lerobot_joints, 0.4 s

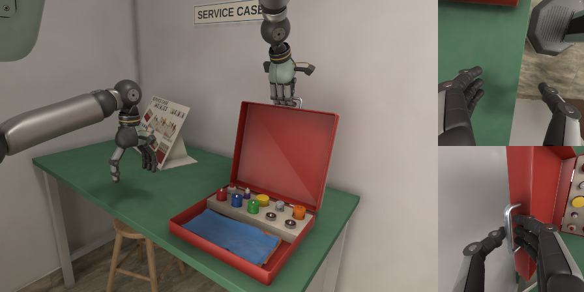R joints 92 -1 -107 40 -54 -7 -52, 820 -24 358, 55 4 -84, -83 -8 -55, 9, tips 0 -15 145, 23 12 147, 0 12 146, -23 12 147. L joints -6 -6 10 112 -18 -106 11, 418 254 144, 0 0 -100, -100 -8 0, 99, tips 0 59 145, 23 -57 147, 0 -58 147, -23 -58 147. Torso joints 923. Base. Camera 20 -442 481, 71 63 -31, 67 -74 2
{"right_j1.pos": 92.0, "right_j2.pos": -1.2, "right_j3.pos": -107.0, "right_j4.pos": 40.0, "right_j5.pos": -54.4, "right_j6.pos": -7.0, "right_j7.pos": -51.5, "right_grip.pos": 7, "right_thumb_x.pos": 0.0, "right_thumb_y.pos": -14.5, "right_thumb_z.pos": 145.2, "right_index_x.pos": 23.0, "right_index_y.pos": 12.3, "right_index_z.pos": 146.7, "right_middle_x.pos": 0.0, "right_middle_y.pos": 12.5, "right_middle_z.pos": 146.1, "right_ring_x.pos": -23.0, "right_ring_y.pos": 11.9, "right_ring_z.pos": 146.5, "left_j1.pos": -5.6, "left_j2.pos": -6.0, "left_j3.pos": 10.3, "left_j4.pos": 112.3, "left_j5.pos": -17.8, "left_j6.pos": -106.5, "left_j7.pos": 10.7, "left_grip.pos": 78, "left_thumb_x.pos": 0.0, "left_thumb_y.pos": 59.1, "left_thumb_z.pos": 145.3, "left_index_x.pos": 23.0, "left_index_y.pos": -57.5, "left_index_z.pos": 146.9, "left_middle_x.pos": 0.0, "left_middle_y.pos": -57.5, "left_middle_z.pos": 147.0, "left_ring_x.pos": -23.0, "left_ring_y.pos": -57.7, "left_ring_z.pos": 147.0, "t1.pos": 922.8, "forward.pos": 0.0, "left.pos": 0.0, "turn_left.pos": 0.0}

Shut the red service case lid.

{"right_j1.pos": 93.2, "right_j2.pos": 3.4, "right_j3.pos": -105.3, "right_j4.pos": 50.5, "right_j5.pos": -56.3, "right_j6.pos": -11.3, "right_j7.pos": -47.4, "right_grip.pos": 7, "right_thumb_x.pos": 0.0, "right_thumb_y.pos": -13.4, "right_thumb_z.pos": 144.6, "right_index_x.pos": 23.0, "right_index_y.pos": 12.2, "right_index_z.pos": 146.7, "right_middle_x.pos": 0.0, "right_middle_y.pos": 12.4, "right_middle_z.pos": 146.2, "right_ring_x.pos": -23.0, "right_ring_y.pos": 11.1, "right_ring_z.pos": 146.5, "left_j1.pos": -5.6, "left_j2.pos": -5.9, "left_j3.pos": 10.3, "left_j4.pos": 112.3, "left_j5.pos": -17.8, "left_j6.pos": -106.5, "left_j7.pos": 10.7, "left_grip.pos": 79, "left_thumb_x.pos": 0.0, "left_thumb_y.pos": 59.1, "left_thumb_z.pos": 145.1, "left_index_x.pos": 23.0, "left_index_y.pos": -57.2, "left_index_z.pos": 146.7, "left_middle_x.pos": 0.0, "left_middle_y.pos": -57.2, "left_middle_z.pos": 146.9, "left_ring_x.pos": -23.0, "left_ring_y.pos": -57.2, "left_ring_z.pos": 146.9, "t1.pos": 922.8, "forward.pos": 0.0, "left.pos": 0.0, "turn_left.pos": 0.0}
